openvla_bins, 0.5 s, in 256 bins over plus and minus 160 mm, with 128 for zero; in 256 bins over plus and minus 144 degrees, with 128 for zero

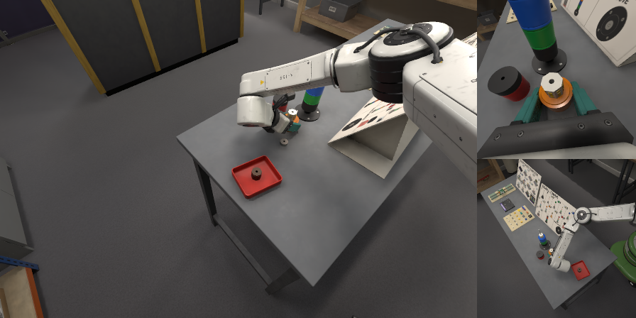R 179 -130 740, 65 -3 76, 58 66 -48, 57. Base. Head -36 54. Camera 546, 0 -59 -81

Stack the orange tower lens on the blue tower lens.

128 122 119 128 128 128 127 128 128 128 128 128
